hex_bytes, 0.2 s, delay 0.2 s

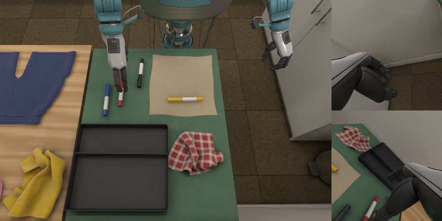R -133 556 362, 0 100 0, 3 0 -100, 96, tips 15 -12 123, 21 106 124, 4 106 125. L 413 633 463, -3 100 -2, -59 0 81, 25, tips 15 -27 125, 22 -66 125, 5 -67 126. Base. Camera 699, 1 93 38, 100 -1 0

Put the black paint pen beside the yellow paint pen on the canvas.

87C73D8AD8027F64D841D8028748027FF7978038007AE800800800800800800800BDF800800800800800800800800800800800800
